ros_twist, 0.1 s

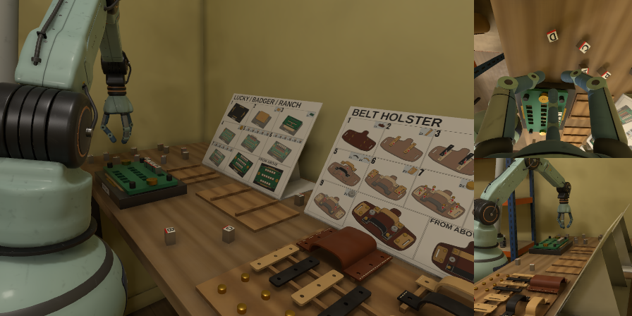R 230 519 111, 0 0 -100, 91 -42 1, 31, tips 0 -23 147, 20 12 146, -20 12 146. Base. Camera -66 -531 337, 59 76 -27, 80 -60 3

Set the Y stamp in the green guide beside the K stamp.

twist: {linear: {x: -0.035, y: 0.234, z: 0.000}, angular: {x: 0.02, y: 0.00, z: -1.90}}
gripper: {position: 0.030}
thumb: {thumb_x: 0.000, thumb_y: 0.000, thumb_z: 0.000}
index: {index_x: 0.000, index_y: 0.000, index_z: 0.000}
middle: {middle_x: 0.000, middle_y: 0.000, middle_z: 0.000}
cmd_vel: {linear: {x: 0.000, y: 0.000}, angular: {z: 0.00}}
